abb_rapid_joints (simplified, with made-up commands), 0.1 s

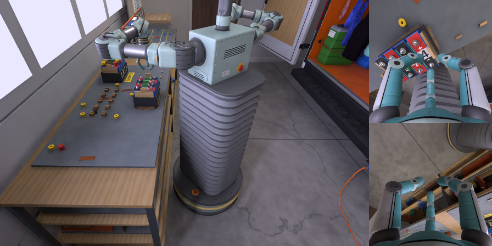R joints 121 85 -109 125 -123 121 108, 329 -422 232, 0 0 -100, 33 94 0, 34, tips 0 -25 146, 22 12 147, -22 12 147. L joints 91 42 -83 114 -126 116 -6, 453 181 202, 2 -2 -100, 77 -63 3, 34, tips 0 25 147, 21 -12 147, -22 -12 147. Torso joints 378. Base. Camera -625 749 729, 60 -49 -64, -63 -78 1
T_ROB_R: MoveAbsJ [121.4,84.9,-109.3,125.4,-122.6,121.5,108.2], v10, fine, tool0;
T_ROB_R: g_MoveTo 34.1;
T_ROB_R: Set_thumb [0.0,-25.2,146.4];
T_ROB_R: Set_index [21.8,12.5,146.8];
T_ROB_R: Set_middle [-21.5,12.4,146.9];
T_ROB_L: MoveAbsJ [90.6,42.5,-83.4,114.0,-126.1,115.8,-6.3], v10, fine, tool0;
T_ROB_L: g_MoveTo 33.9;
T_ROB_L: Set_thumb [0.0,25.4,147.0];
T_ROB_L: Set_index [21.2,-12.1,146.6];
T_ROB_L: Set_middle [-21.9,-12.2,147.0];
Set_torso [378.0];
Set_base [0.0,0.0,0.0];

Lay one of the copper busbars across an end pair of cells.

T_ROB_R: MoveAbsJ [121.4,84.8,-109.3,125.4,-122.6,121.3,108.3], v10, fine, tool0;
T_ROB_R: g_MoveTo 34.6;
T_ROB_R: Set_thumb [0.0,-24.9,146.4];
T_ROB_R: Set_index [22.2,13.1,146.8];
T_ROB_R: Set_middle [-22.2,12.9,147.0];
T_ROB_L: MoveAbsJ [90.4,42.5,-83.5,114.1,-126.1,115.7,-6.2], v10, fine, tool0;
T_ROB_L: g_MoveTo 41.2;
T_ROB_L: Set_thumb [0.0,31.4,149.0];
T_ROB_L: Set_index [27.2,-16.1,148.6];
T_ROB_L: Set_middle [-27.9,-16.2,149.0];
Set_base [0.0,-0.1,0.0];
